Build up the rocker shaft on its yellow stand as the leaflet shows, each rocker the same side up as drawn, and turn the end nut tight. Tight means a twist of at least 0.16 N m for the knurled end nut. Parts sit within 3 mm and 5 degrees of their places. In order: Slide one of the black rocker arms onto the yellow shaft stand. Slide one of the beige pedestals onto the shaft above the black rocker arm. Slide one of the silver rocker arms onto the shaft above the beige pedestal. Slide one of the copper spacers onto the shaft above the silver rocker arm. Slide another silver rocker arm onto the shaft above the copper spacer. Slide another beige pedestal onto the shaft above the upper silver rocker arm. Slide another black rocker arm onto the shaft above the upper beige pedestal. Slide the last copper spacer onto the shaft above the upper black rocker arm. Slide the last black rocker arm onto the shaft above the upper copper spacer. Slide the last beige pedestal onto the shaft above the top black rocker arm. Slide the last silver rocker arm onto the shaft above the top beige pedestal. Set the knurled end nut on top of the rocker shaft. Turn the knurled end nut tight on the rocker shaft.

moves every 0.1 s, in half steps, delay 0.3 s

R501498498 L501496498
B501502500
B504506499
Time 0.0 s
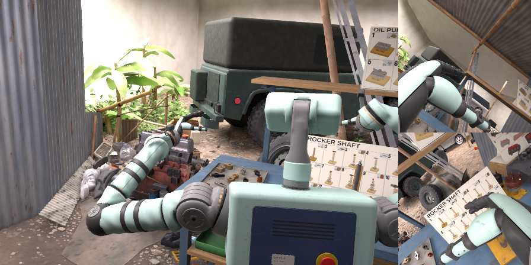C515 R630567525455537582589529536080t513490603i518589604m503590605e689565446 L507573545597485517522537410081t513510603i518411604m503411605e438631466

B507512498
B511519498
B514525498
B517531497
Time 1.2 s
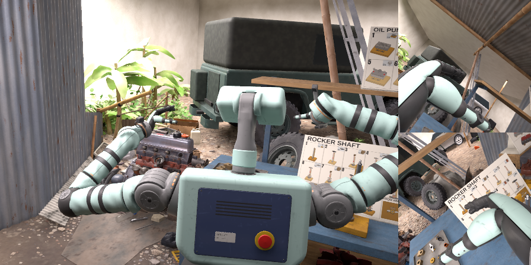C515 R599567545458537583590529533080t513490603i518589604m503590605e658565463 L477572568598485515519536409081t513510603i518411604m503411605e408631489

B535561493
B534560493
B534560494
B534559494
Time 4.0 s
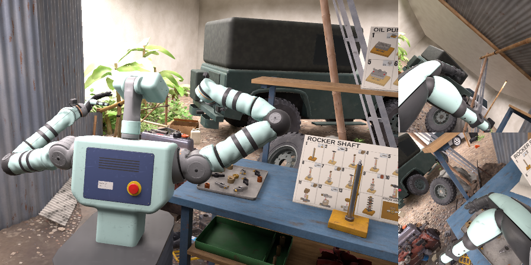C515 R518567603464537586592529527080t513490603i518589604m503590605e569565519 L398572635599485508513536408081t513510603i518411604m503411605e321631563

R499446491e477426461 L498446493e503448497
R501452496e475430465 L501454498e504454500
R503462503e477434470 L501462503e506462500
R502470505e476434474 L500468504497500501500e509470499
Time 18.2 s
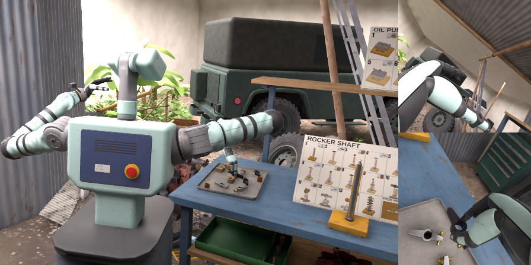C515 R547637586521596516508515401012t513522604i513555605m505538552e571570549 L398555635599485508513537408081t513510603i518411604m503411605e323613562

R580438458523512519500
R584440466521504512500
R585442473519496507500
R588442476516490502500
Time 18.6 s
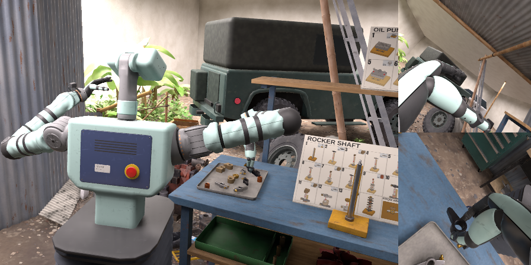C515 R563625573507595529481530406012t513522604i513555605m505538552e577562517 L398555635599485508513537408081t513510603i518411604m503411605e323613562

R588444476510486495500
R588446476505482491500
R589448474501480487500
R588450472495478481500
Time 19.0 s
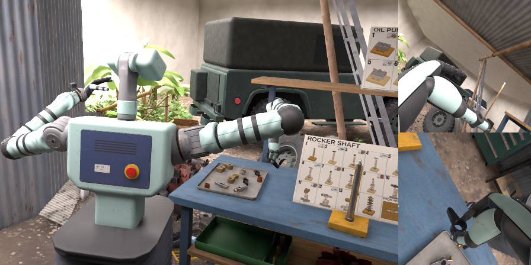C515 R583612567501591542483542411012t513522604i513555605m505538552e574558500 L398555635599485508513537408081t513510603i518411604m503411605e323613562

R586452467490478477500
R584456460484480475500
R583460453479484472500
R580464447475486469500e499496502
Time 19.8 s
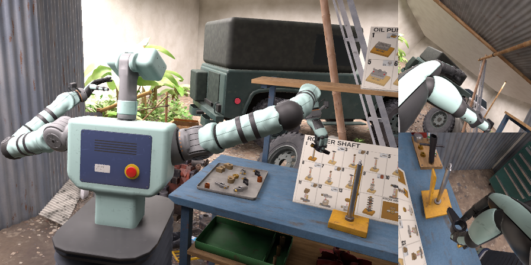C515 R622593550517594528521524405012t513522604i513555605m505538552e571553498 L398555635599485508513537408081t513510603i518411604m503411605e323613562

R570492441486502482500
R560496450490504487500
R541498466
R524498482498502495500
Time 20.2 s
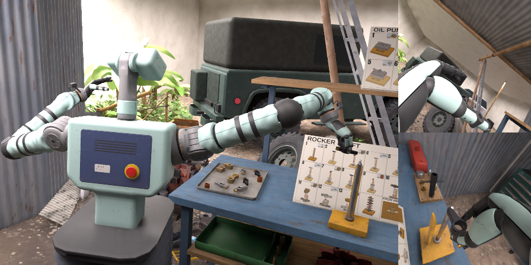C515 R640590536533593513526505404012t513522604i513555605m505538552e570552497 L398555635599485508513537408081t513510603i518411604m503411605e323613562

R510498491
R501498496
hold
hold
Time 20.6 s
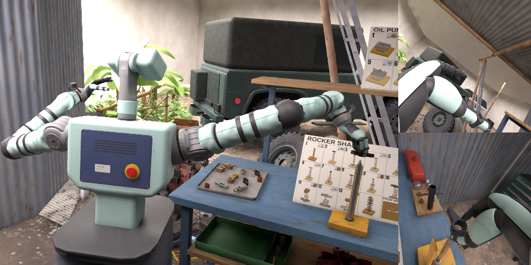C515 R648590529537592510524500403012t513522604i513555605m505538552e571553498 L398555635599485508513537408081t513510603i518411604m503411605e323613562

hold
hold
R496496500
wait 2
R497496497
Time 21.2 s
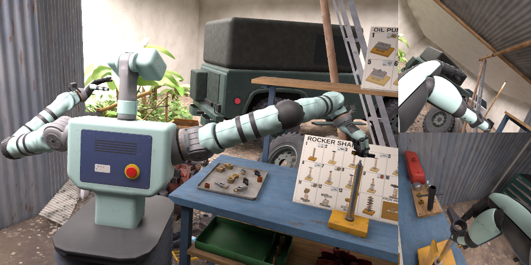C515 R649590529538592509524500403012t513522604i513555605m505538552e571553498 L398555635599485508513537408081t513510603i518411604m503411605e323613562

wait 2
R497504497
R495512496500502500500
R495518496
R495524496
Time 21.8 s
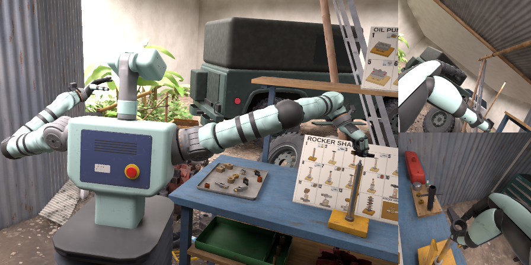C515 R648590529538592509524500403012t513522604i513555605m505538552e571553498 L398555635599485508513537408081t513510603i518411604m503411605e323613562

R497524497e505510498
R498526499
R498544499
R497566497
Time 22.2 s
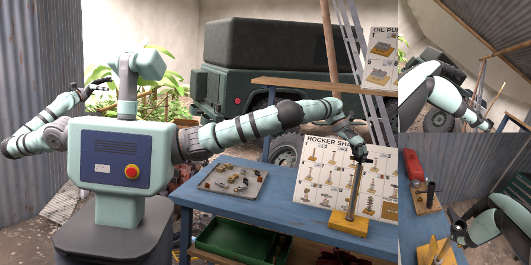C515 R648596529538592509523500403012t513522604i513555605m505538552e571553497 L398555635599485508513537408081t513510603i518411604m503411605e323613562

R496578499
R498584499
R498586499
R497586497
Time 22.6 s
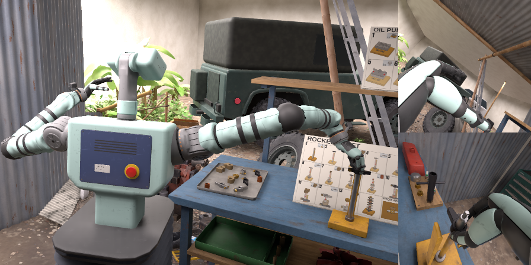C515 R648608529538592509523500403011t513522604i513555605m505538552e572555497 L398555635599485508513537408081t513510603i518411604m503411605e323613562

R497586497
R496586499
R496584499
R499576497
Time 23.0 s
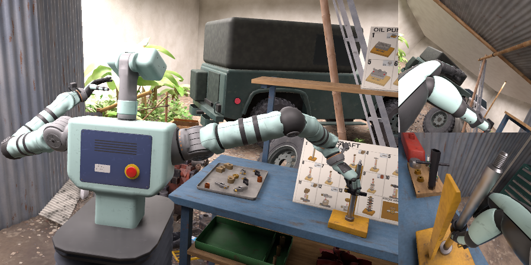C515 R648629529538592509523500403011t513522604i513555605m505538552e574559502 L398555635599485508513537408081t513510603i518411604m503411605e323613562

R499550497
R496522499
R496504499
hold
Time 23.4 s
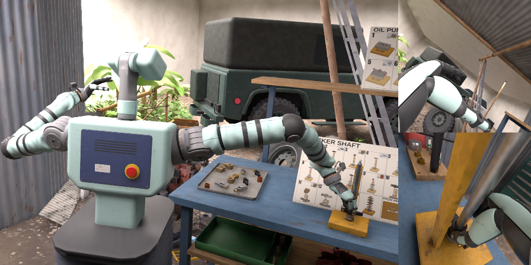C515 R648648529538592509523500403011t513522604i513555605m505538552e578567510 L398555635599485508513537408081t513510603i518411604m503411605e323613562

hold
hold
R499496497500496500500
R499496497500490500500
hold
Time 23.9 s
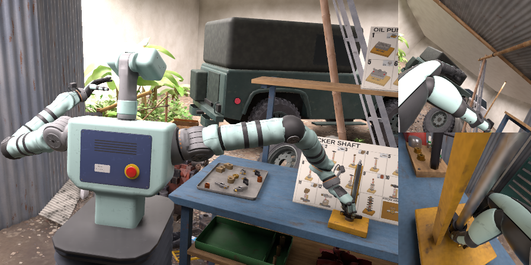C515 R648649529538592509523500403011t513522604i513555605m505538552e578567510 L398555635599485508513537408081t513510603i518411604m503411605e323613562

hold
hold
R498498499t500510498i502491498
Rt500503499i501497499
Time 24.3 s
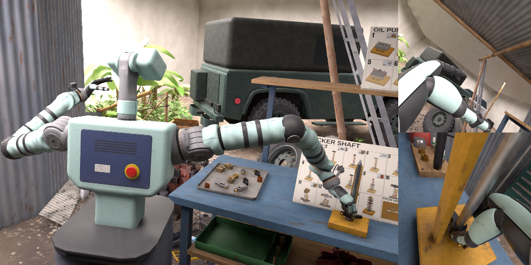C515 R648649529538592510527500404011t513522604i513555605m505538552e578567509 L398555635599485508513537408081t513510603i518411604m503411605e323613562

Rt500499500i500501500
Rt500498500
R499498497t500498500i500501500
Rt500498500i500502500
R499492497t500494500i500506500m500500502
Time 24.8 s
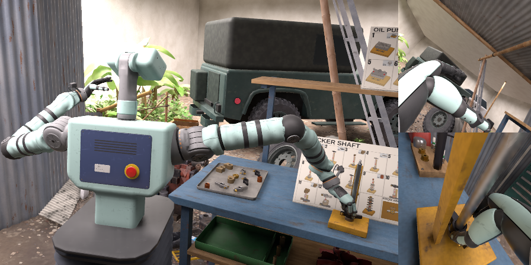C515 R648649529538592510527500404013t513521604i513557605m505538552e578567509 L398555635599485508513537408081t513510603i518411604m503411605e323613562

R496484499t500489500i500511500m500499505
R486476497t500488500i500512500
R472470494i500509500m500500505
R449468499m500500505
R426474514
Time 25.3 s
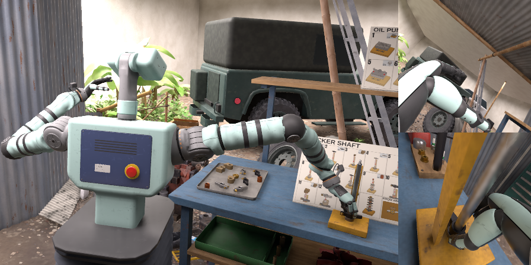C515 R647648529538592510527500404025t513513604i513565605m505537555e577566509 L398555635599485508513537408081t513510603i518411604m503411605e323613562

R419486537m500499503
R420496557
R423502567
R423504567
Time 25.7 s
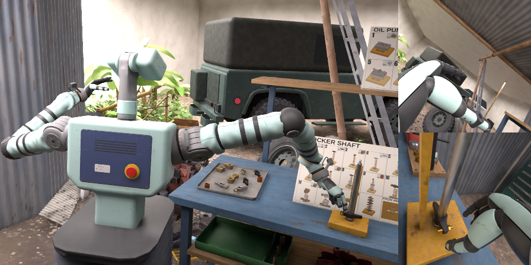C515 R635642531538592511527500404034t513507604i513571605m505537561e575560502 L398555635599485508513537408081t513510603i518411604m503411605e323613562

R423504567
R423502567499498502500
R421502566499490502500
R421504566502482501500
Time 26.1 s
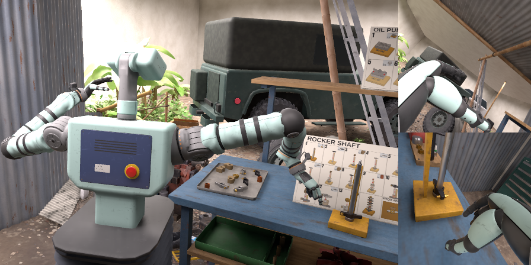C515 R618643545538592511527500404034t513507604i513571605m505536562e576561505 L398555635599485508513537408081t513510603i518411604m503411605e323613562

R423502567502480501500e505518547
R424502565500480500500e503514553
R424502565500478500500
R424502565499478502500
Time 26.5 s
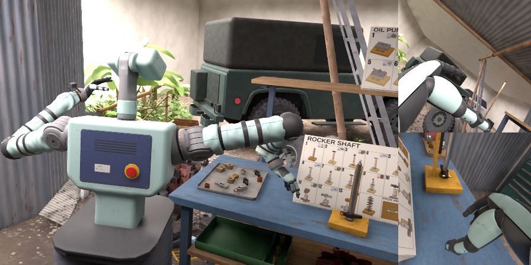C515 R600644560537592514536500407034t513507604i513571605m505536562e578566513 L398555635599485508513537408081t513510603i518411604m503411605e323613562

R424502565499478502500
R424502563500478500500
R424502563502478501500
R424502563502478501500e476506579
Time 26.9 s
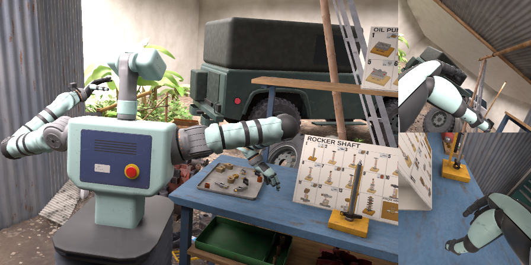C515 R581645578533592520553499415034t513507604i513571605m505536562e577571530 L398555635599485508513537408081t513510603i518411604m503411605e323613562

R424502565500478500500e468496584
R425500566500478500500e459490585
R424502563501478503500e455490579
R427500562501478503500e450490573
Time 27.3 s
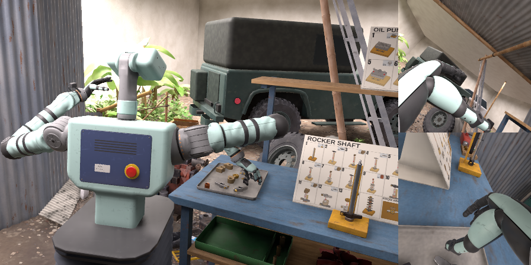C515 R566646591530592525565500424034t513507604i513571605m505536562e574573543 L398555635599485508513537408081t513510603i518411604m503411605e323613562

R436500555500480500500e455500562
R446500546502484501500
R461500530502488501500
R478498517
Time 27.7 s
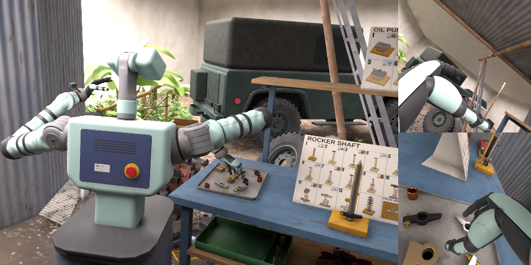C515 R549647605525592530577499436034t513507604i513571605m505536562e564571560 L398555635599485508513537408081t513510603i518411604m503411605e323613562

R491498507e489498511
R498498499499498502500e494492504
Re500500500
hold
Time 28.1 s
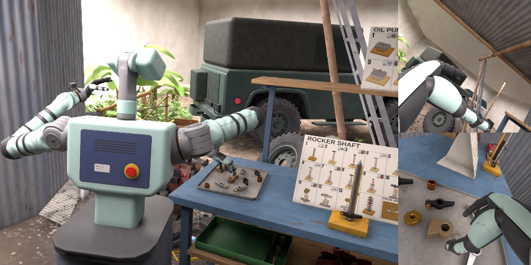C515 R541647612523592532581500442034t513507604i513571605m505536562e557572569 L398555635599485508513537408081t513510603i518411604m503411605e323613562

hold
hold
hold
hold
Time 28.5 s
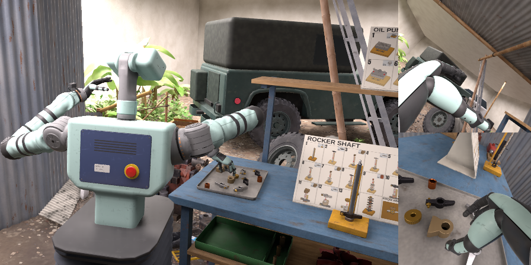C515 R541647612522592531582500442034t513507604i513571605m505536562e557571569 L398555635599485508513537408081t513510603i518411604m503411605e323613562

R503496497
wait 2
R501498498
hold
R506502502t500506500i500495500
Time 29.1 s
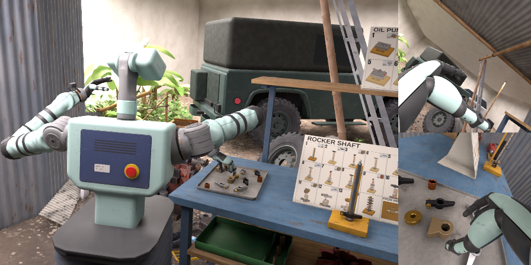C515 R542647612522592531582500442034t513507604i513571605m505536562e557571568 L398555635599485508513537408081t513510603i518411604m503411605e323613562

R512510507
R517522511i500495500
R518536514t500504500i500495500
R515538510t500504500i500495500
R507530503i500495500
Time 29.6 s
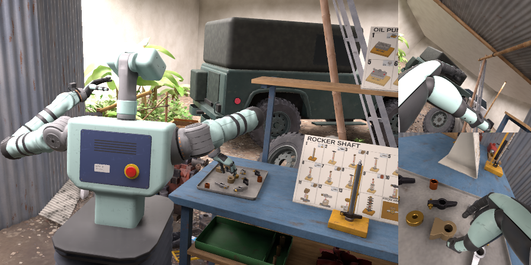C515 R543649613522592531582500442028t513511604i513567605m505536562e557572568 L397555635599485508513537408081t513510603i518411604m503411605e323613562

R501516498t500504500i500495500e493510508
R500504496t500504500i500495500e493498506
Rt500504500i500495500e497500503
Rt500504500i500495500
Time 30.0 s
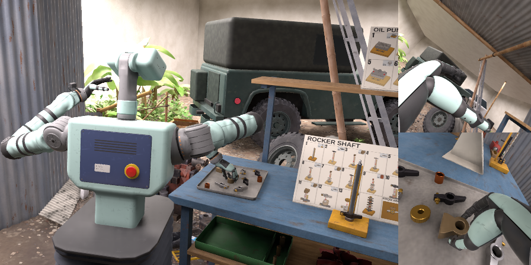C515 R546657615522592531582500442021t513515604i513562605m505536562e557578570 L398555635599485508513537408081t513510603i518411604m503411605e323613562

Rt500505499i501494499
Rt501519495i503482494m500500498
Rt503530489i505471487m500500497
Rt503533487i505469485
Rt503534486i505468485m500500497
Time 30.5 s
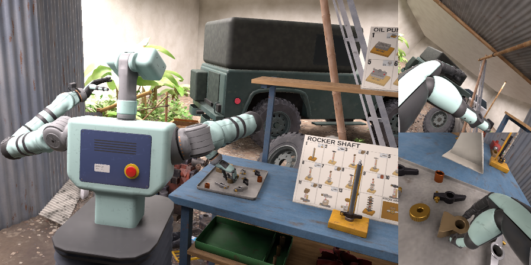C515 R546658615522592531582500442016t513518604i513558605m506536562e556577570 L398555635599485508513537408081t513510603i518411604m503411605e323613562

Rm500500497
hold
R501492498t504533486m500500497
R501486498
